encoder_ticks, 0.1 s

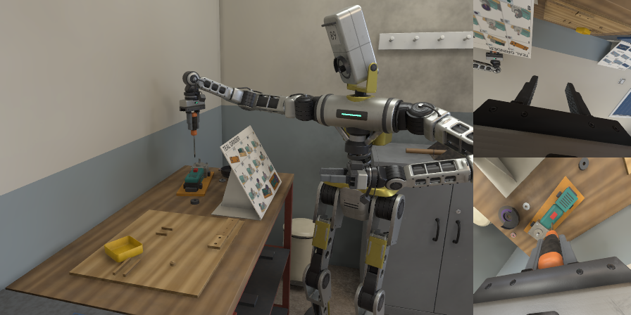R joints 78 93 -54 70 -98 113 -112, 290 -644 271, 0 1 -100, 100 -2 0, 29. L joints 60 63 -90 128 -85 -14 149, 409 46 216, 50 -87 0, 87 50 0, 55. Torso joints 466. Base. Camera 1433 539 584, -74 -61 -27, -63 77 -1
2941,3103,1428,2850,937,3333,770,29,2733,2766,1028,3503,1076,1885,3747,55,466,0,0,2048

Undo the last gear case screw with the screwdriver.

2930,3074,1432,2955,980,3333,973,0,2733,2766,1028,3503,1075,1885,3748,55,466,0,0,2048
